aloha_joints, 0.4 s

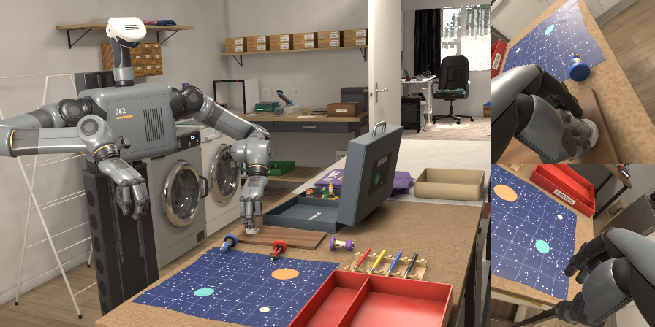R joints 31 84 -33 126 58 -61 45, 563 -297 185, 1 -1 -100, 99 16 1, 34, tips 17 21 124, 26 72 125, 6 72 125, -13 40 67. L joints 18 55 -35 122 57 -58 -2, 501 116 49, 0 1 -100, -59 81 1, 28, tips 17 -22 124, 25 -64 125, 6 -70 125, -13 -40 67. Torso joints 637. Base. Camera 1761 -885 546, -77 61 -19, 63 78 -5
[0.315, 0.965, -0.619, 2.135, 0.992, -1.016, -0.040, 0.30, 0.017, -0.022, 0.124, 0.025, -0.064, 0.125, 0.006, -0.070, 0.125, -0.013, -0.040, 0.067, 0.532, 1.462, -0.577, 2.200, 1.012, -1.072, 0.791, 0.36, 0.017, 0.021, 0.124, 0.026, 0.072, 0.125, 0.006, 0.072, 0.125, -0.013, 0.040, 0.067, 0.637, 0.000, 0.000, 0.000]

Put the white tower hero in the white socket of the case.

[0.317, 0.969, -0.611, 2.147, 0.989, -1.026, -0.022, 0.11, 0.017, -0.029, 0.123, 0.025, -0.062, 0.124, 0.006, -0.067, 0.124, -0.013, -0.040, 0.064, 0.533, 1.461, -0.577, 2.200, 1.013, -1.073, 0.790, 0.36, 0.017, 0.021, 0.124, 0.025, 0.072, 0.125, 0.006, 0.072, 0.125, -0.013, 0.040, 0.067, 0.637, 0.000, 0.000, 0.000]
